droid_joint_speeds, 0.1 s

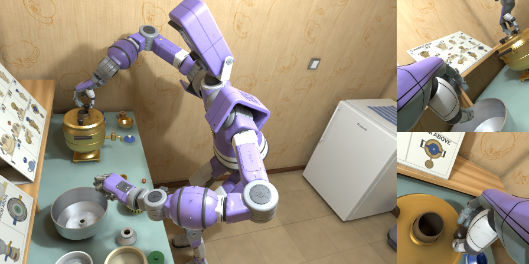R joints 143 51 -122 109 63 -71 90, 561 -255 246, 0 -1 -100, 89 -46 0, 30, tips 15 24 124, 24 69 125, 7 70 125, -10 40 66. L joints 48 78 -40 110 165 -16 -96, 509 233 202, 46 -45 -77, -54 54 -64, 34, tips 15 -23 124, 24 -71 125, 6 -71 125, -10 -40 66. Torso joints 419. Base. Camera 527 893 909, -35 -75 -56, -93 32 16

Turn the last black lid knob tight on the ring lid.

[-0.07, 0.42, 0.12, -0.23, 0.71, 1.09, -2.40, 0.69, 0.000, 0.000, 0.000, 0.000, 0.000, 0.000, 0.000, 0.000, 0.000, 0.000, 0.000, 0.000, 0.00, 0.00, 0.01, -0.01, 0.01, -0.01, 0.00, 0.65, 0.000, 0.000, 0.000, 0.000, 0.000, 0.000, 0.000, 0.000, 0.000, 0.000, 0.000, 0.000, -0.001, 0.000, 0.000, 0.00]
